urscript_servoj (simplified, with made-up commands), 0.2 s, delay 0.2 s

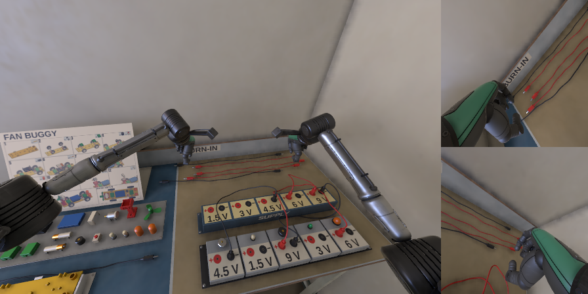R joints 45 30 -23 90 20 -85 21, 616 -288 137, -1 -14 -99, 99 -11 0, 12, tips 17 28 107, 17 66 108, 6 43 75, -10 40 67, -21 39 59. L joints 71 32 -66 88 42 -82 46, 597 125 134, -9 11 -99, -99 3 10, 12, tips 17 -28 107, 18 -67 107, 6 -44 75, -10 -40 66, -21 -39 59. Torso joints 272. Base. Head 0 31. Camera 132 0 541, 80 0 -59, 0 -100 0
right: servoj([0.7840, 0.5283, -0.3977, 1.5699, 0.3429, -1.4800, 0.3681])
right: rq_move(223)
right: set_thumb([0.017, 0.028, 0.107])
right: set_index([0.017, 0.066, 0.108])
right: set_middle([0.006, 0.043, 0.075])
right: set_ring([-0.010, 0.040, 0.067])
right: set_little([-0.021, 0.039, 0.059])
left: servoj([1.2472, 0.5578, -1.1508, 1.5360, 0.7382, -1.4300, 0.7958])
left: rq_move(222)
left: set_thumb([0.017, -0.028, 0.107])
left: set_index([0.018, -0.067, 0.107])
left: set_middle([0.006, -0.044, 0.075])
left: set_ring([-0.010, -0.040, 0.066])
left: set_little([-0.021, -0.039, 0.059])
set_torso([0.272])
set_base([0.000, 0.000, 0.0000])
set_head([0.0009, 0.5399])

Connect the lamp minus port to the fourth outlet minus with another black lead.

right: servoj([0.9157, 0.4291, -0.5554, 1.2875, 0.2805, -1.3677, 0.1978])
right: rq_move(224)
right: set_thumb([0.017, 0.027, 0.107])
right: set_middle([0.006, 0.044, 0.074])
right: set_ring([-0.010, 0.040, 0.066])
left: servoj([1.2322, 0.6690, -1.2362, 1.5108, 0.6761, -1.3997, 0.6971])
left: set_thumb([0.017, -0.027, 0.106])
left: set_little([-0.021, -0.039, 0.060])
set_base([0.000, 0.000, -0.0001])
